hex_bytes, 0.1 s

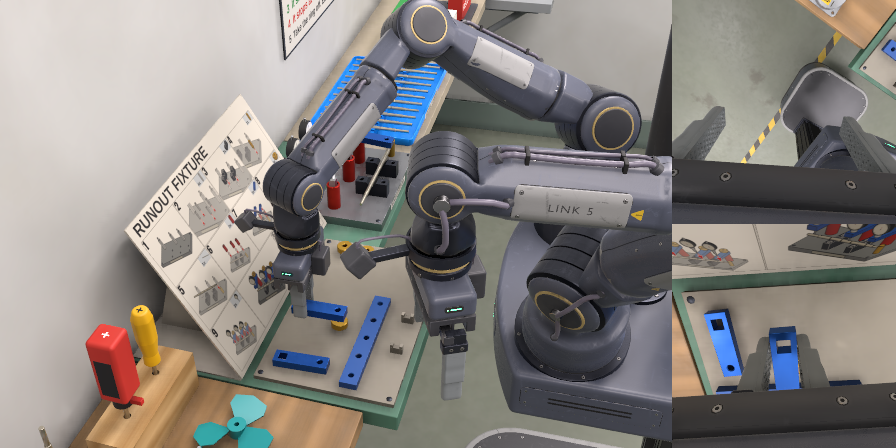R -90 906 1015, 0 100 0, 28 0 96, 23. L 83 665 666, 0 100 0, -15 0 99, 110. Base. Camera 1775, -2 59 80, 100 4 0

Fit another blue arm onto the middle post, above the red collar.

8239197C0800800800FFF800800800800800800000800800800
